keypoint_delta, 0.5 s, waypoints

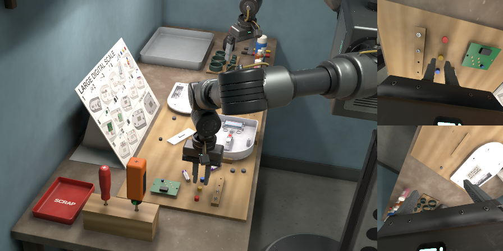R 232 737 1702, -9 99 11, -79 0 -61, 110. L 81 887 1112, 0 100 0, -97 0 23, 22. Base. Camera 936, 3 53 85, 100 -5 0

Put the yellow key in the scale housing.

R500500500 L499519496500500500500500500 B500500500
